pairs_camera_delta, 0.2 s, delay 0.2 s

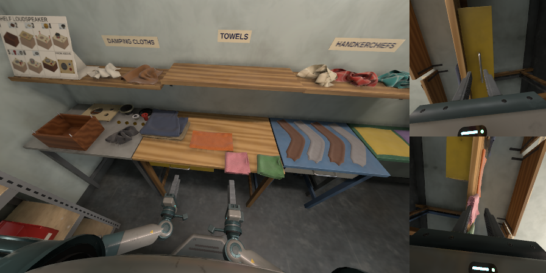R 130 243 681, 10 -66 74, 1 -75 -66, 40. L -163 254 811, 8 -65 75, 2 76 65, 35. Base. Camera 1488, 0 -67 -74

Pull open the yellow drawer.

R: position x=+0 y=+0 z=+0 | L: position x=-2 y=+0 z=+20 rotation rx=+1.6 ry=-0.3 rz=+1.9 | base forward=+0 left=+0 turn_left=+0.0
